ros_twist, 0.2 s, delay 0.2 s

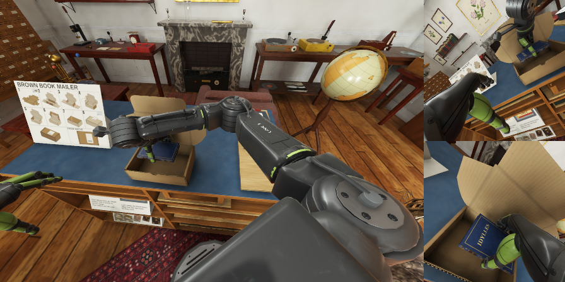R 505 -42 959, 1 0 -100, 78 -63 1, 85, tips 15 -3 125, 21 97 127, 4 96 125, -12 97 122, -27 94 107. L 411 250 1032, 30 -16 -94, -81 49 -34, 96, tips 15 12 123, 21 -106 124, 4 -106 126, -13 -107 121, -28 -104 102. Base. Head -31 47. Camera 87 -35 1393, 58 -36 -73, -52 -85 0

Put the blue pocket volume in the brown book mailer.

right_twist: {linear: {x: 0.003, y: -0.002, z: -0.149}, angular: {x: 0.00, y: 0.00, z: -0.04}}
right_gripper: {position: 0.070}
right_thumb: {thumb_x: 0.000, thumb_y: 0.000, thumb_z: 0.000}
right_index: {index_x: 0.000, index_y: 0.000, index_z: 0.000}
right_middle: {middle_x: 0.000, middle_y: 0.000, middle_z: 0.000}
right_ring: {ring_x: 0.000, ring_y: 0.000, ring_z: 0.000}
right_little: {little_x: 0.000, little_y: 0.000, little_z: 0.000}
left_twist: {linear: {x: 0.000, y: 0.000, z: 0.000}, angular: {x: 0.00, y: 0.00, z: 0.00}}
left_gripper: {position: 0.096}
left_thumb: {thumb_x: 0.000, thumb_y: 0.000, thumb_z: 0.000}
left_index: {index_x: 0.000, index_y: 0.000, index_z: 0.000}
left_middle: {middle_x: 0.000, middle_y: 0.000, middle_z: 0.000}
left_ring: {ring_x: 0.000, ring_y: 0.000, ring_z: 0.000}
left_little: {little_x: 0.000, little_y: 0.000, little_z: 0.000}
cmd_vel: {linear: {x: 0.000, y: 0.000}, angular: {z: 0.00}}
head: {pan: 0.00, tilt: 0.00}
